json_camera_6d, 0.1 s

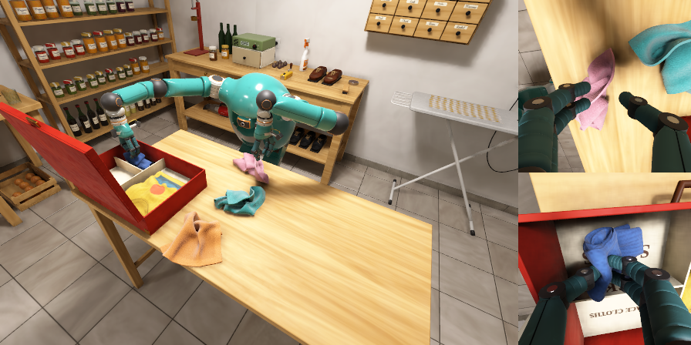R -564 -83 1083, 5 82 58, 85 27 -45, 3, tips 0 -10 145, 12 10 146, -12 9 147. L 13 -73 1003, -5 77 64, -65 46 -61, 35, tips 0 27 145, 12 -25 147, -12 -26 147. Base. Camera 714, 5 -78 -63
{"right": {"position": [-0.564, -0.083, 1.083], "rotation": [0.518, -0.512, 0.686, 0.854, 0.266, -0.446], "gripper": 0.003, "thumb": [0.000, -0.010, 0.145], "index": [0.012, 0.010, 0.146], "middle": [-0.012, 0.009, 0.147]}, "left": {"position": [0.013, -0.073, 1.003], "rotation": [0.760, 0.444, -0.475, -0.648, 0.459, -0.608], "gripper": 0.035, "thumb": [0.000, 0.027, 0.145], "index": [0.012, -0.025, 0.147], "middle": [-0.012, -0.026, 0.147]}, "base": [0.000, 0.000, 0.000]}

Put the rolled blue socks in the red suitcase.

{"right": {"position": [-0.565, -0.082, 1.083], "rotation": [0.518, -0.517, 0.682, 0.855, 0.297, -0.424], "gripper": 0.000, "thumb": [0.000, 0.005, 0.138], "index": [0.012, 0.000, 0.143], "middle": [-0.012, -0.004, 0.141]}, "left": {"position": [0.013, -0.073, 1.003], "rotation": [0.760, 0.444, -0.475, -0.648, 0.459, -0.608], "gripper": 0.035, "thumb": [0.000, 0.027, 0.145], "index": [0.012, -0.025, 0.147], "middle": [-0.012, -0.026, 0.147]}, "base": [0.000, 0.000, 0.000]}
